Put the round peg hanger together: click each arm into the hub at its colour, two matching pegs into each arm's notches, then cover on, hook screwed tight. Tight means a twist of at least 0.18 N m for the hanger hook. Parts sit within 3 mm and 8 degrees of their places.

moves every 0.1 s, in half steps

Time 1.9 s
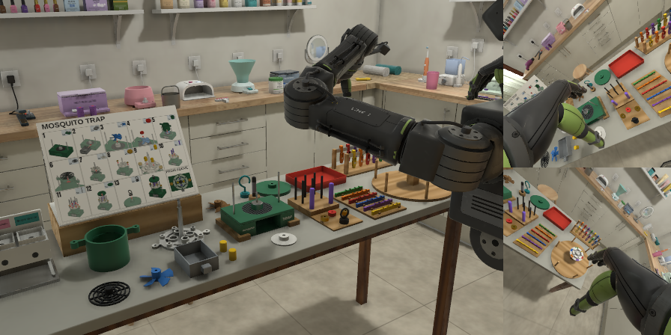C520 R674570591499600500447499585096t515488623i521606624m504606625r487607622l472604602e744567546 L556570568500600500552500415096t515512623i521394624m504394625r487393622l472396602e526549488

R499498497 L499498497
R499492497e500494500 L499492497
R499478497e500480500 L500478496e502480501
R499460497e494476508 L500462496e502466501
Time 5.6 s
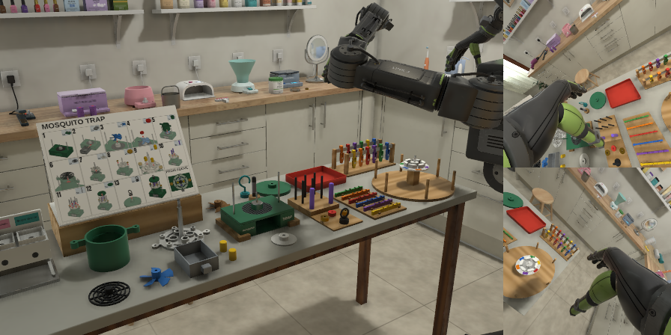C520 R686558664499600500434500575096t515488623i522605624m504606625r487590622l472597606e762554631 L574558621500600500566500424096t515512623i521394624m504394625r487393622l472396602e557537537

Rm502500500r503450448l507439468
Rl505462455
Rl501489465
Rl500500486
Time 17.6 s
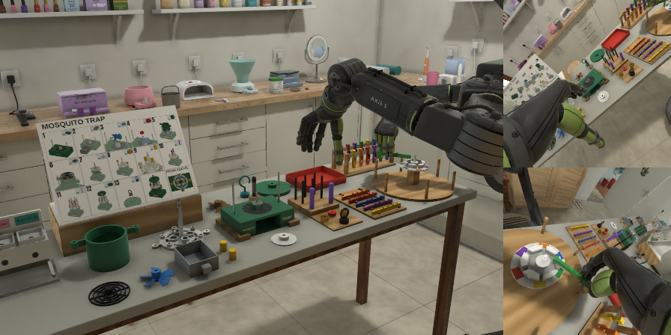C520 R624632661500600499450499413002t516538624i523555625m506554625r490542556l478542551e697576648 L540584509500600501536501407096t515512623i521394624m504394625r487393622l472396602e592555429

hold
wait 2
R502500501500496500500
R503502502499494502500
R503504502499492502500
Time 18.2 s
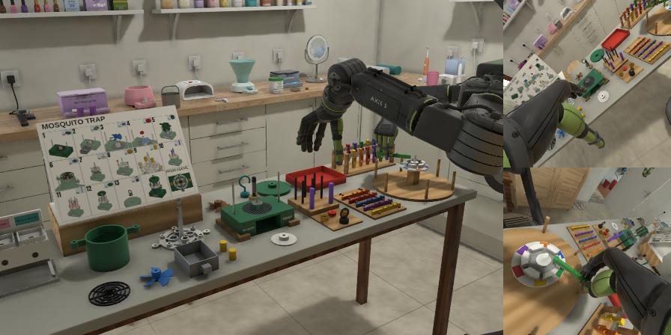C520 R624633661499600499452499412002t516538624i523555625m506554625r490542556l478542551e696576648 L540584509500600501536501407096t515512623i521394624m504394625r487393622l472396602e592555429

R503506502499492502500
R502506501499492502500
R502508501
R502510501
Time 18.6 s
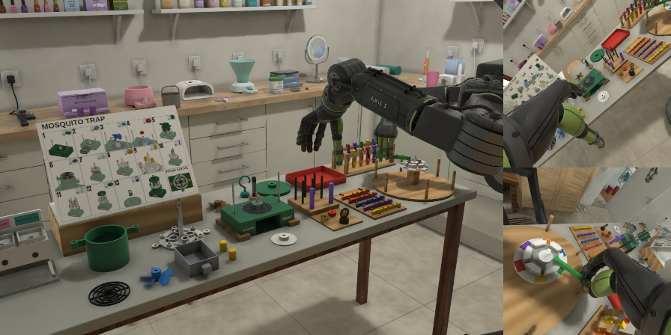C520 R624635661499600498457498410002t516538624i523555625m506554625r490542556l478542551e694577648 L540584509500600501536501407096t515512623i521394624m504394625r487393622l472396602e592555429

R502510501
R503510500
R503510500
R503510500t500511497i499496499r500501500
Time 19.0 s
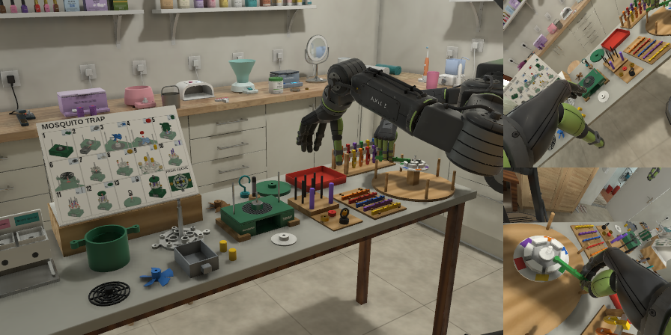C520 R624637662499600498457498410002t516538624i523555625m506554625r490542556l478542551e693578647 L540584509500600501536501407096t515512623i521394624m504394625r487393622l472396602e592555429

R503508500
R503508500
R503498500
hold
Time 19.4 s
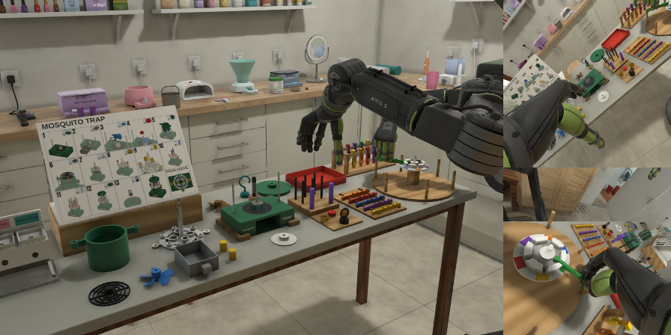C520 R624638661499600498457498410002t515538624i523555625m506554625r490543556l478542550e693579647 L540584509500600501536501407096t515512623i521394624m504394625r487393622l472396602e592555429

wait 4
Rt500508497m500494497
Rt500503499i500498500m500498499
Rt500499500i500501500m500501500
Rt500497500i500503500m500503500
Rt500495500i500505500m500505500
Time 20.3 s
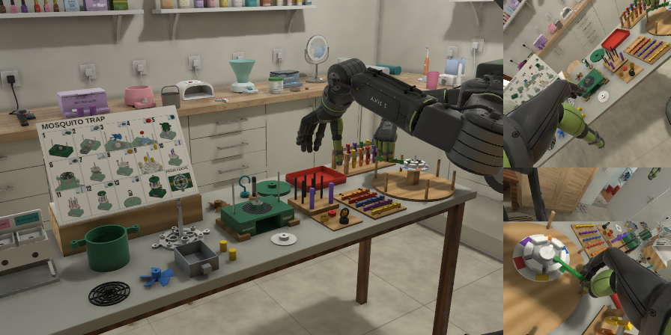C520 R624638662499600498457498410005t515536625i523557626m506556626r490543556l478542550e693579647 L540584509500600501536501407096t515512623i521394624m504394625r487393622l472396602e592555429

Rt500495500i500506500m500506500r500500503l500499501
Rt500497500i500503500r500499504l501498505
Rm500502500r500496505l500498504
R503496500r500498505l501499506
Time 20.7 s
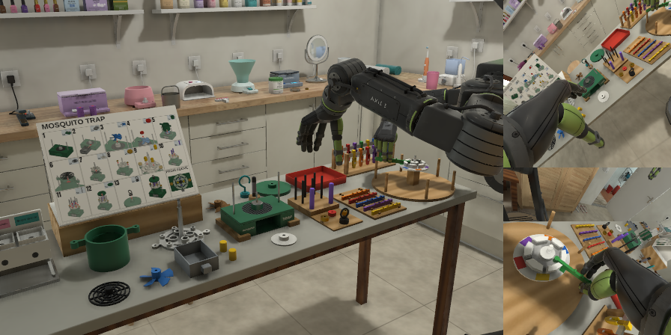C520 R624638662499600498457498410015t515532624i523562626m506561626r490541560l478540554e693579647 L540584509500600501536501407096t515512623i521394624m504394625r487393622l472396602e592555429

R502486501r499500504
R503474500r500501503l501499504
R514470488r500500502l500500502
R524474473502498501500
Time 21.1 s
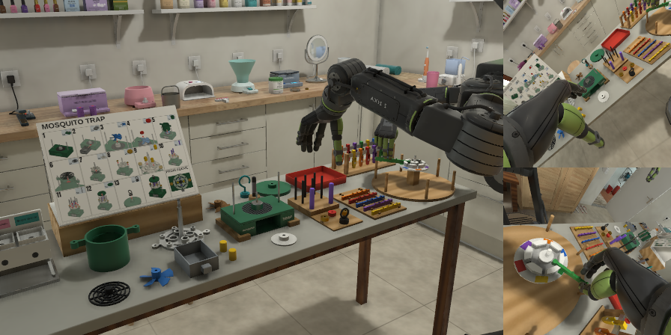C520 R625634661499600499457498410015t515532624i523561626m506561626r490541565l479539559e696577648 L540584509500600501536501407096t515512623i521394624m504394625r487393622l472396602e592555429

R535486464503500500500r500499501l500500501
R539498459503500500500
R529510469r500500501
R514518483500500500500
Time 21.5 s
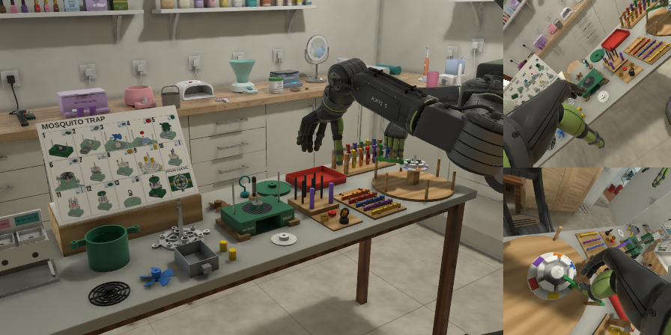C520 R631633653499600501457500410015t515532624i523561626m506561626r490540566l479539560e707578649 L541583509500600501536501407096t515512623i521394624m504394625r487393622l472396602e592555429

R505520493
R503518500
R504522501t499501500
R506526499
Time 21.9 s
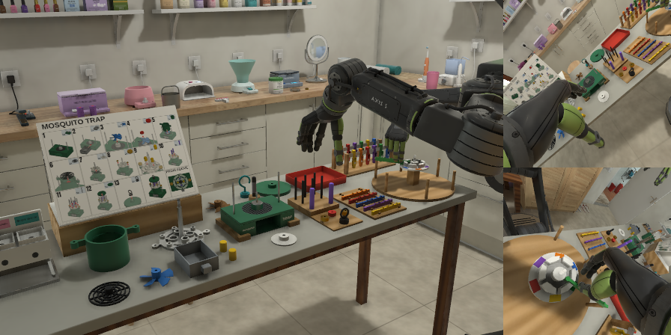C520 R632635653498600502457501410014t516532624i523561626m506561626r490540566l479539560e708579648 L540583509500600501536501407096t515512623i521394624m504394625r487393622l472396602e591555429

R506526499
R503526500
hold
hold
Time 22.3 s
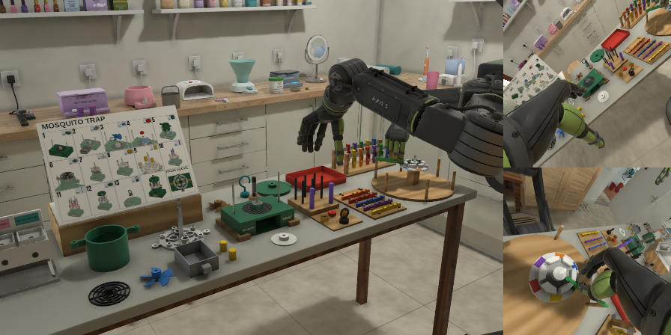C520 R632635653499600502457502410014t516532624i523561626m506561626r490540566l479539560e708579648 L541583509500600501536501407096t515512623i521394624m504394625r487393622l472396602e592555429

R504510501t498500501i500501500m500501500
R504494501e503492502
R502478501t499499500
R498466499499506502500
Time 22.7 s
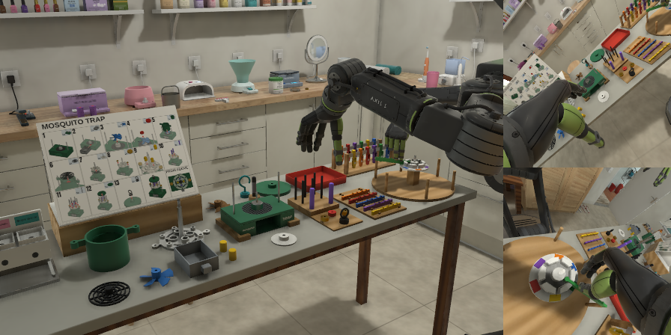C520 R631632653499600501457501410015t514532625i523562626m506562626r490540566l479539560e708577649 L540584510500600501536501407096t515512623i521394624m504394625r487393622l472396602e592555429

R488472489499522502500t501499500
R475484480500542500500t501500500
R457492470500566500500
R447496465500582500500e524496500
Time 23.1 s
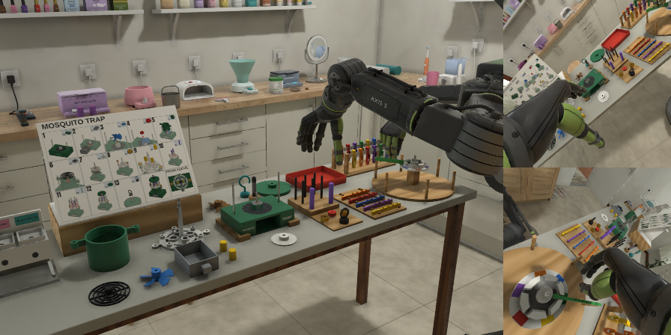C520 R624630648500600501426501432016t515532625i523562626m506562626r490540566l479539560e712577649 L540584509500600501536501407096t515512623i521394624m504394625r487393622l472396602e592555429

R446496462499584502500e516492502
R450496467500576503500
R454498468500572503500
R453500467500572500500e477532491
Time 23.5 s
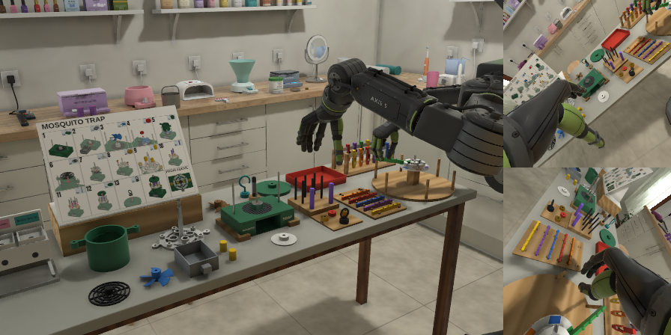C520 R614629641500600501402501483016t515532625i523562626m506562626r490540566l479539560e713576649 L540583509500600501536501407096t515512623i521394624m504394625r487393622l472396602e592555429

R451498465500574500500e461564480
R450498467502578501500e444564475
R444500465502588501500
R436502460502598501500
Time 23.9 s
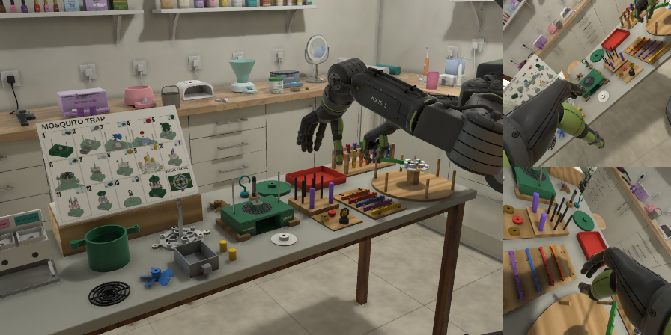C520 R601630633500600499410501543016t515532625i523562626m506562626r490540566l479539560e701588644 L540583509500600501536501407096t515512623i521394624m504394625r487393622l472396602e591555429

R437520461502596501500
R445546464503584500500
R462568474503562500500
R482582485503538500500e456536452
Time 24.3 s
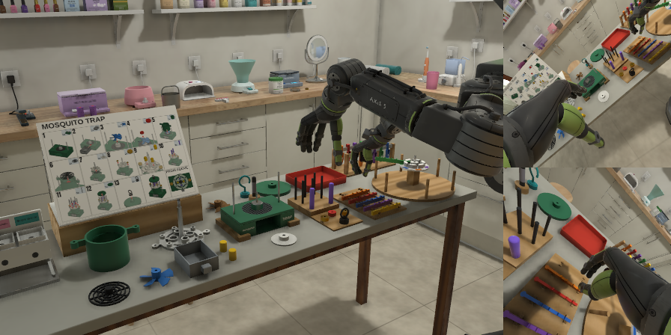C520 R590641626499600500445500583016t515532625i523562626m506562626r490540566l479539560e679599632 L540584509500600501536501407096t515512623i521394624m504394625r487393622l472396602e591555429

R496576495501518498500
R502554497
R504530498
hold
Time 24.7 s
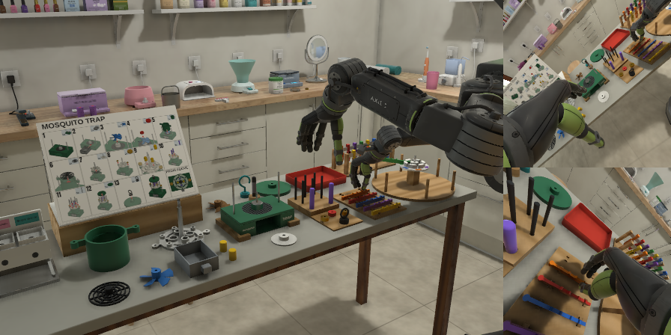C520 R590651625500600500449500586016t515532625i523562626m506562626r490540566l479539560e677603627 L540583509500600501536501407096t515512623i521394624m504394625r487393622l472396602e591555429

R501500498
hold
R502498501
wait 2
R503500500
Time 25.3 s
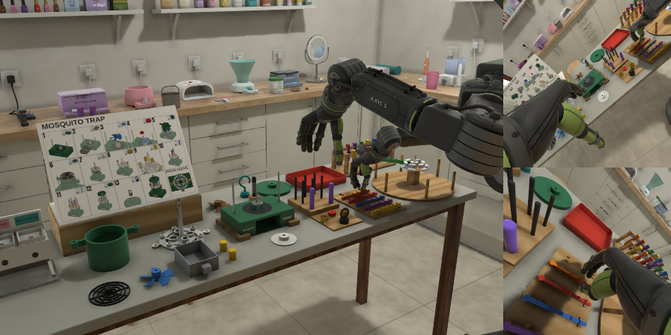C520 R590651625500600500449500586016t515532625i523562626m506562626r490540566l479539560e677603627 L540584509500600501536501407096t515512623i521394624m504394625r487393622l472396602e592555429

R502508501
R500518503499502502500
R502524501
R502522501
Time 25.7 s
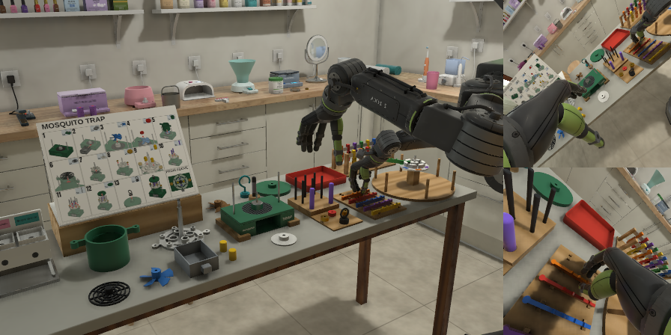C520 R590655626500600499449500586016t515532625i523562626m506562626r490540566l479539560e678604626 L540584509500600501536501407096t515512623i521394624m504394625r487393622l472396602e592555429

R503514500
hold
hold
Rt500506500i500495500m500494500
hold
